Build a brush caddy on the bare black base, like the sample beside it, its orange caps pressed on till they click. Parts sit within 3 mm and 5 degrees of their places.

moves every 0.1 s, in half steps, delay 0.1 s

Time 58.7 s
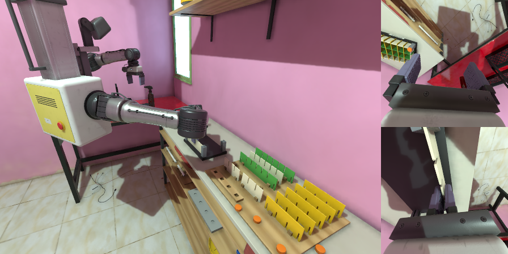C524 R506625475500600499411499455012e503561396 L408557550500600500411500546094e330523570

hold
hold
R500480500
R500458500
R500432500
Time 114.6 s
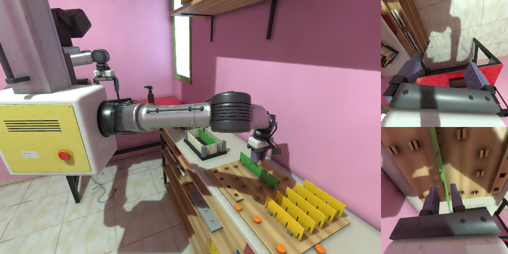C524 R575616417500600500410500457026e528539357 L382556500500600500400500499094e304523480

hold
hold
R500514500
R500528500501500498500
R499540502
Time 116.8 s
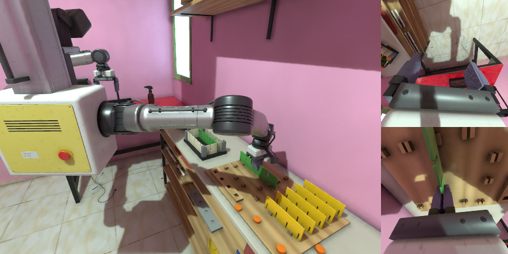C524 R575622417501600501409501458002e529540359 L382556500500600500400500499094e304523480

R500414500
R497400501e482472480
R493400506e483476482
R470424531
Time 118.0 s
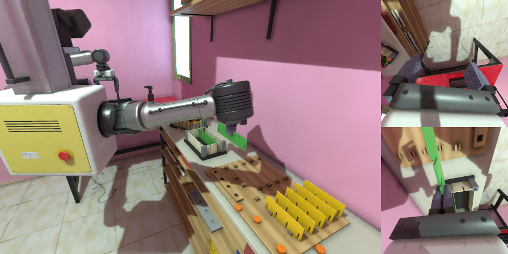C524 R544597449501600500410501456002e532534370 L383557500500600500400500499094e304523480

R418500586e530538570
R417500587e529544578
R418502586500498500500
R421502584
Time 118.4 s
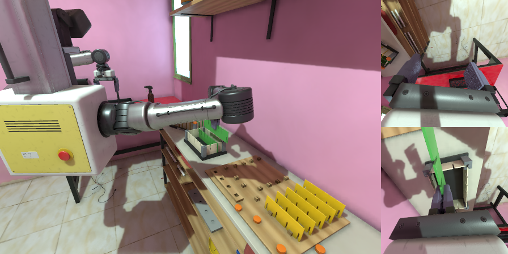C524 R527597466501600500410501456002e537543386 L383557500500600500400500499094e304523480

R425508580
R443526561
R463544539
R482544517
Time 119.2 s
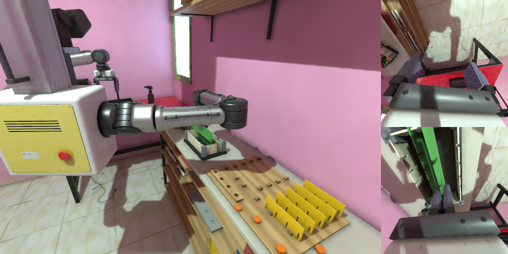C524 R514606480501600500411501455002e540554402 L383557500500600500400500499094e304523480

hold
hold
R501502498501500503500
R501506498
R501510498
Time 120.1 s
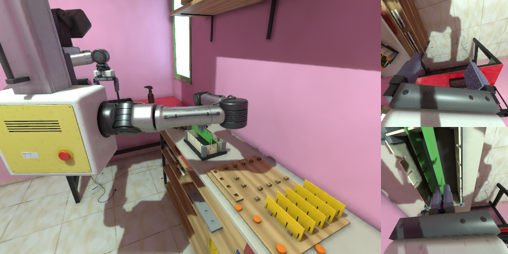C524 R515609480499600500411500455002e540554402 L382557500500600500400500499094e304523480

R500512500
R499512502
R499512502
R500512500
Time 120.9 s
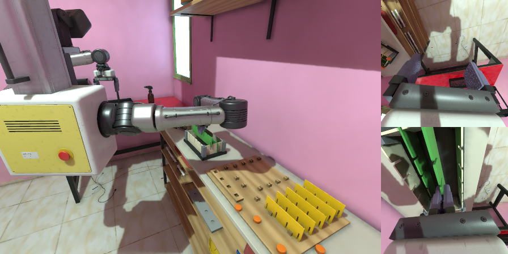C524 R515614480499600501411500455002e540555403 L383557500500600500400500499094e304523480

R500512500
R500510500
R500510500
R500512500
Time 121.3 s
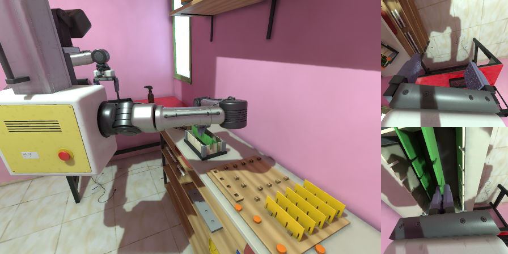C524 R515616480499600501411500455002e540555403 L383557500500600500400500499094e304523480

R500512500
R500512500
R500512500
R500512500
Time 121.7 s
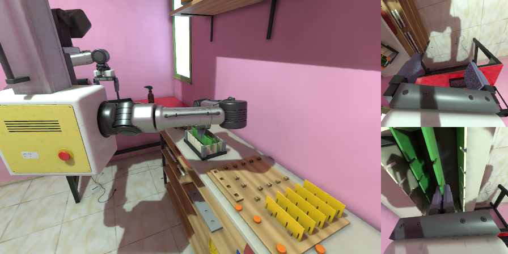C524 R515619480499600500411500455002e540556403 L383557500500600500400500499094e304523480

R500512500
R499512502
R499510502
R500510500
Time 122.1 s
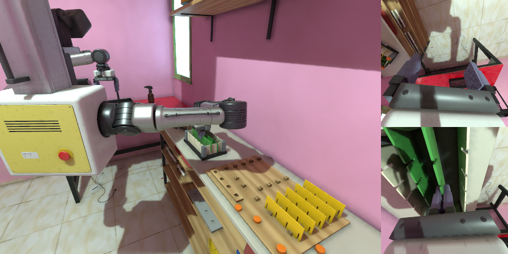C524 R515621480499600501411500455002e540556404 L383557500500600500400500499094e304523480

R500512500
R500512500
R498512499
R500512500
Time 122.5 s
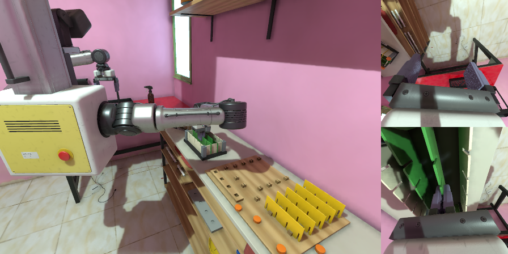C524 R514623480499600501411500455002e540557404 L383557500500600500400500499094e304523480

R500510500
R500506500
hold
hold
R500502500500500500512
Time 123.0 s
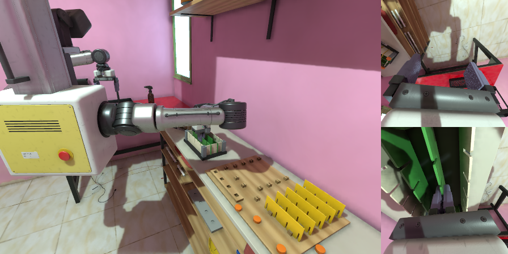C524 R514625480499600501411500455002e540557405 L383557500500600500400500499094e304523480

hold
hold
hold
hold
hold
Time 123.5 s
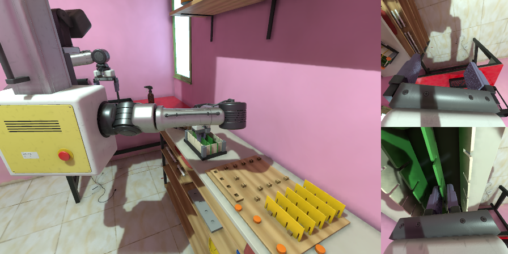C524 R514625480499600501411500455014e540557405 L382557500500600500400500499094e304523480

hold
hold
R500482500
R500462500
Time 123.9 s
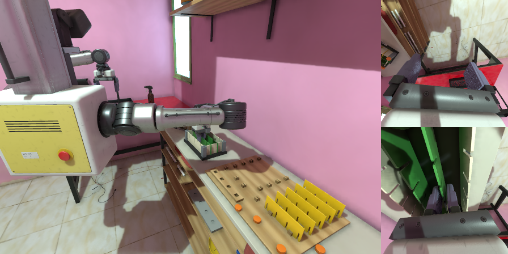C524 R514625480499600500411500455014e540557405 L383557500500600500400500499094e304523480

R500436500
R501422496500500500512
R513420479498500499500
R528430457494500498500
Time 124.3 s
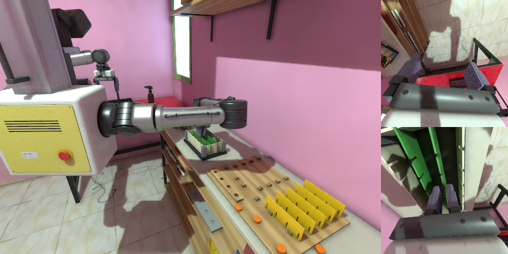C524 R514613480499600501411500455014e540554402 L383557500500600500400500499094e304523480

R543458431491502496500e494452435
R553484411487502495500e489448425
R559500401485500494500
R562500400486500492500
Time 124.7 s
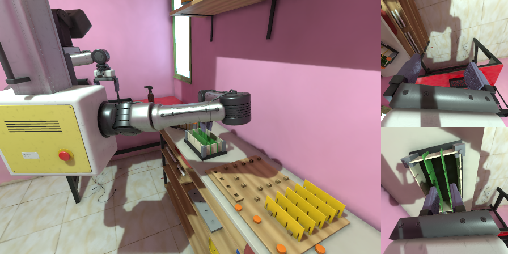C524 R524604464503600494410500456026e538542386 L383556500500600500400500499094e304523480

R559502401486500492500
R559500401485502494500
R561500402485502494500
R562498400488500493500e468462440
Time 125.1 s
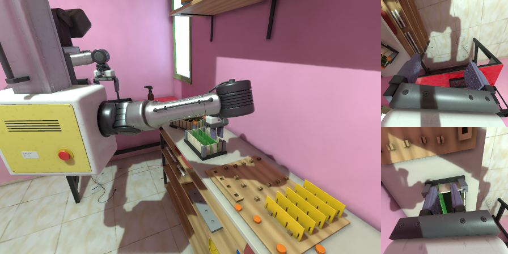C524 R536604444507598484410499456026e532531373 L383557500500600500400500499094e304523480

R561500402488500493500e469468444
R560500399486500492500e468470451
R559500401486502492500
R561498402486502492500
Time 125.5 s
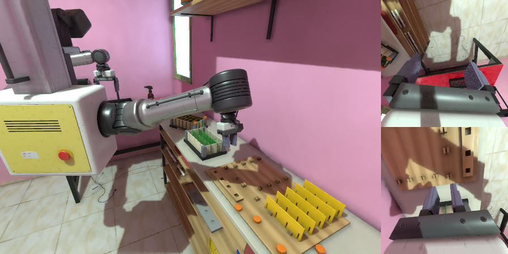C524 R549604423512596475410500456026e525524362 L383557500500600500400500499094e304523480

R561498402485502494500
R559498401485500494500
R559498401486500492500
R559498401486500492500e480490475
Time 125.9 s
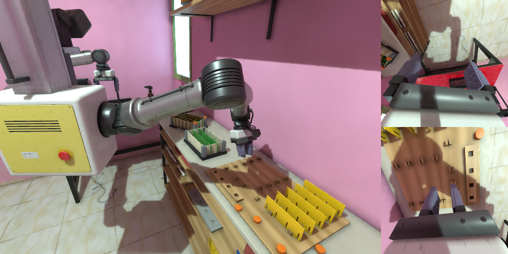C524 R561604403516593466410499457026e520519356 L383556500500600500400500499094e304523480

R561498402486500492500e486498477
R561498402488502493500
R560500404488502493500
R559500403486500492500
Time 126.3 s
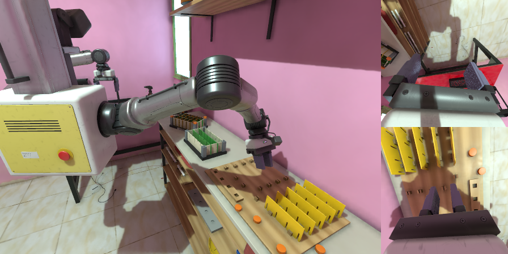C524 R574604383520588457409500458026e517519352 L383556500500600500400500499094e304523480

R556502408485500494500
R551510417485500494500
R536530443491500494500
R520548467
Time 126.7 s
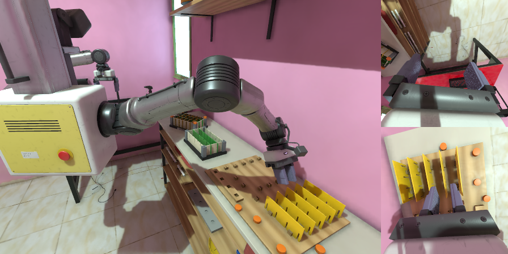C524 R585605365524582449409500458026e518521352 L383557500500600500400500499094e304523480

R506546490
R503532499
R501514503
hold
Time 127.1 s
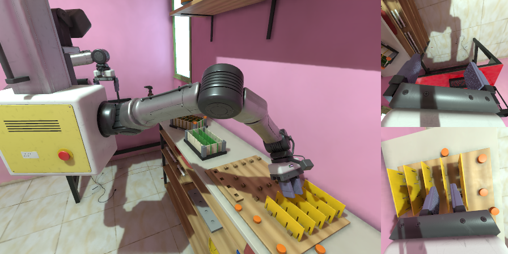C524 R587613362524582448409500458026e521524353 L382556500500600500400500499094e304523480

hold
R503512493
R506524485499500502500e507518499
R508532480e510526497
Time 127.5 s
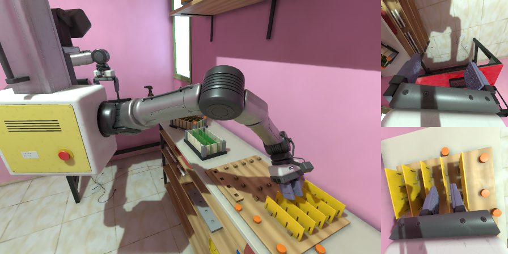C524 R587615361524582448409500458026e521526353 L383557500500600500400500499094e304523480

R511532478
R509528482
R506518490
R502508494
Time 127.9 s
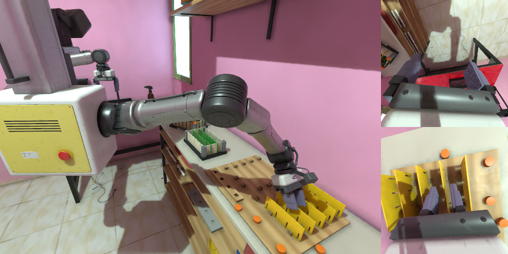C524 R589621357524582448409499458026e523530353 L383557500500600500400500499094e304523480

hold
hold
R500500500498500499474
hold
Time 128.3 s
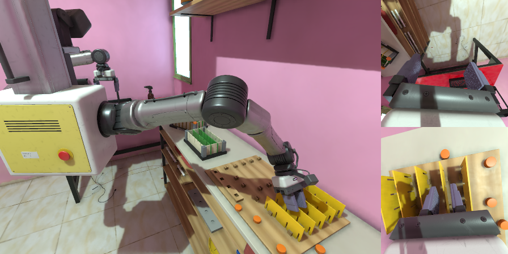C524 R589621357524582448409500458026e523530353 L383557500500600500400500499094e304523480

R500500500500500500500
R500500500
hold
hold
hold
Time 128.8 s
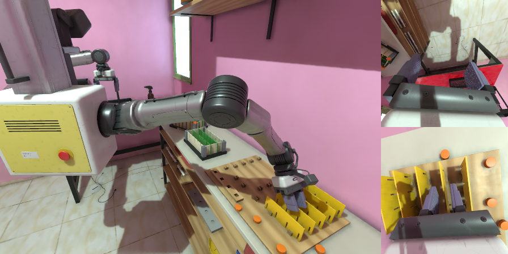C524 R589621357524582448409500458026e523530353 L383557500500600500400500499094e304523480

hold
hold
hold
hold
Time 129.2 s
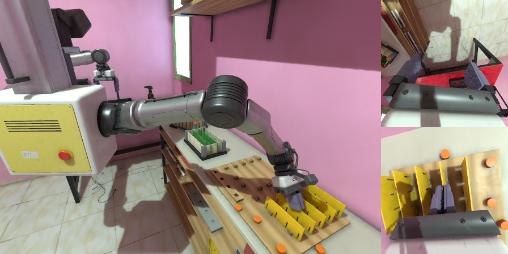C524 R589621357524582448409500458003e523530353 L383557500500600500400500499094e304523480

hold
R500482500
R500462500
R500438500
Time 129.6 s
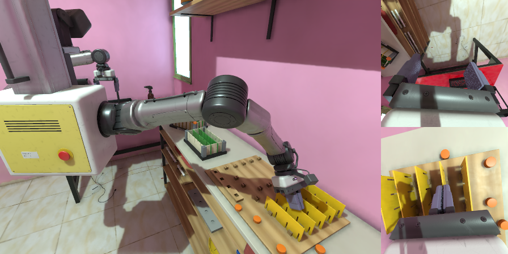C524 R589620357524582448409500458002e523529353 L382557500500600500400500499094e304523480

R500422500
R500406500
R499404504500502500500
R490420520500508500500e477464497
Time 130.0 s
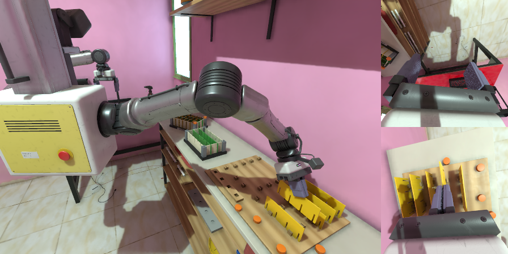C524 R589602357524582448409500458002e516518351 L383557500500600500400500499094e304523480

R477444540500516500500
R460472566500526500500
R449490585500534500500
R441500597500536500500
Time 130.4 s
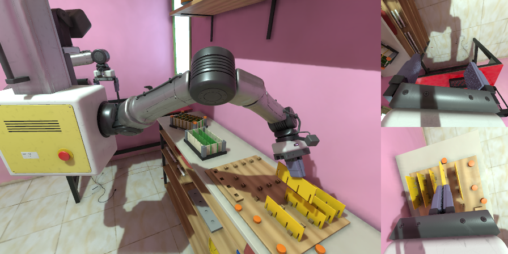C524 R585592364519582446405500467002e515514353 L383557500500600500400500499094e304523480

R441502599499538502500
R441502599499538502500
R441502599500540500500
R441502599500540500500
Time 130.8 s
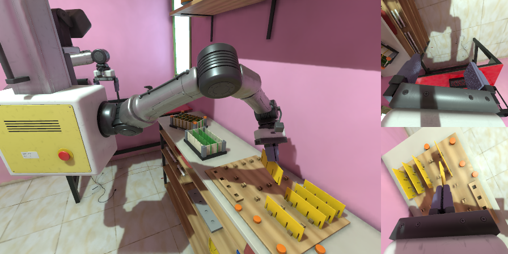C524 R571592387502582442400500496002e521513364 L383557500500600500400500499094e304523480

R440502601502540501500
R442502602502538501500
R442502602500538500500
R442502602499538502500
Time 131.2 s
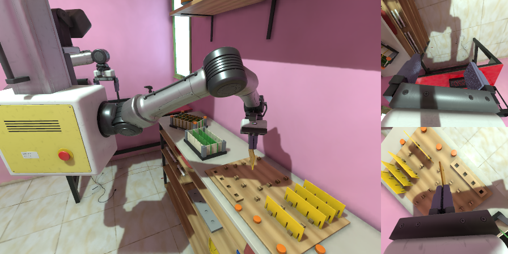C524 R559592407487582444403500523002e526517374 L383557500500600500400500499094e304523480

R442500602500538500500
R442500602502538501500
R442502602502540501500
R442502602500540500500e526544543
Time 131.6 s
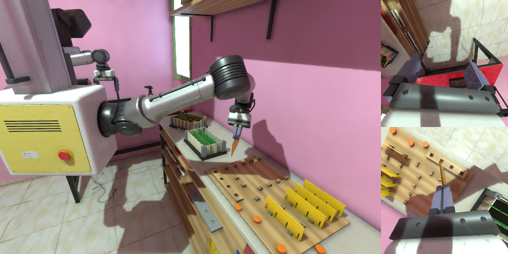C524 R548592425474582448411500545002e530521381 L383557500500600500400500499094e304523480

R442502602500538500500
R442500602502538501500
R442500602502538501500
R443500604500540500500
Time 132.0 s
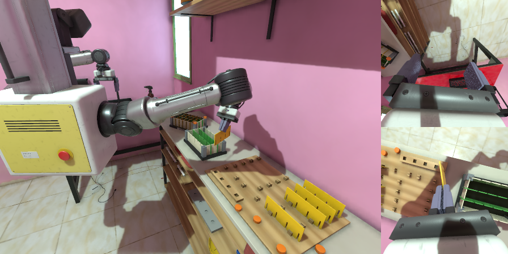C524 R535592449460582459428500570002e536533392 L383557500500600500400500499094e304523480

R444502600500540500500
R452504586502538501500
R462510569502532501500
R473528550500520500500
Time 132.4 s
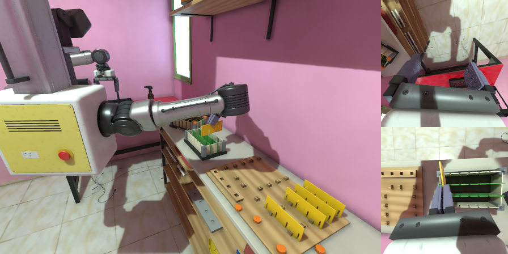C524 R524593467450582471449500586002e539545401 L382556500500600500400500499094e304523480

R481544536
R490542520
R495530507
R501514498
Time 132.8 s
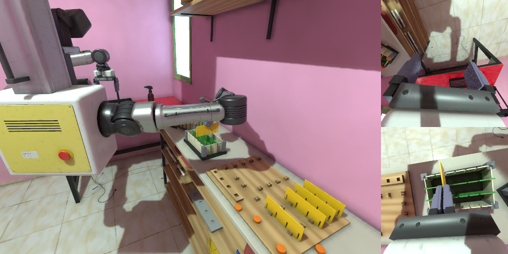C524 R521599474449582473455500589002e539552405 L382557500500600500400500499094e304523480

hold
hold
hold
hold
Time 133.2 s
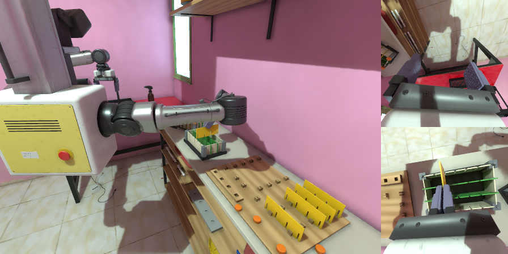C524 R521601473449582474454500589002e539552405 L383557500500600500400500499094e304523480

R500504500502502501500
R500506500
R498510499
R497510501
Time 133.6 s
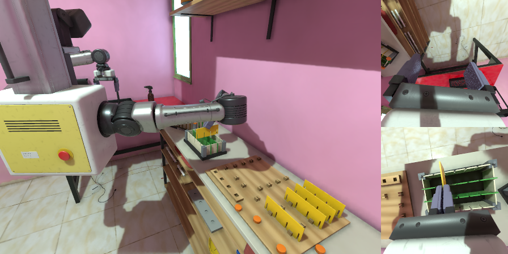C524 R521602473448582475455499589002e539552405 L383557500500600500400500499094e304523480

R499512502
R500512500
R500512500
R500510500
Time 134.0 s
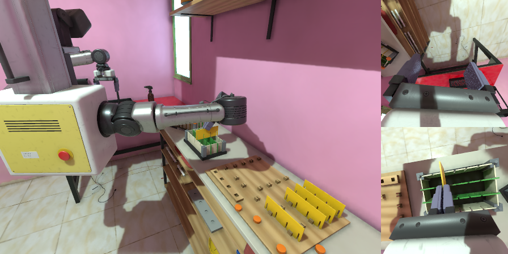C524 R520604474448582475455499589002e539553405 L383557500500600500400500499094e304523480

R500512500
R500512500
R500512500
R500510500
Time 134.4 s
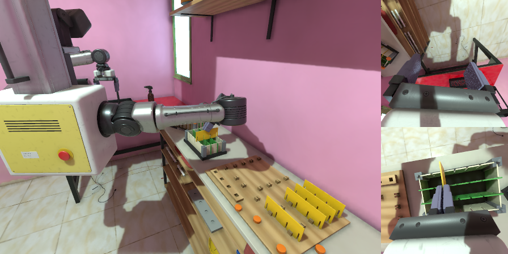C524 R520607474448582475455499589002e539553405 L383557500500600500400500499094e304523480

R500512500
R502512501
R500512500
R500510500
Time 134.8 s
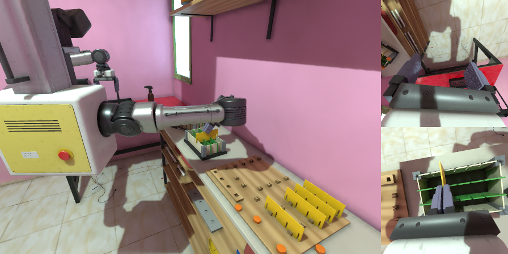C524 R520609474448582475455499589002e539554406 L383557500500600500400500499094e304523480

R500510500
R500512500
R500512500
R500512500
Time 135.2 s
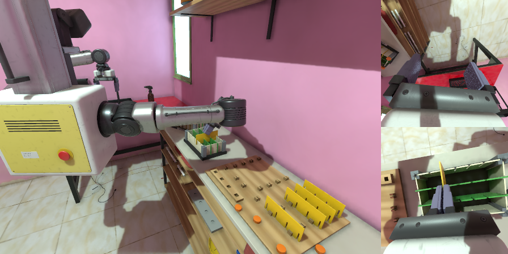C524 R520611474448582475455499589002e539555406 L383557500500600500400500499094e304523480

R500512500
R500512500
R500512500
R500510500
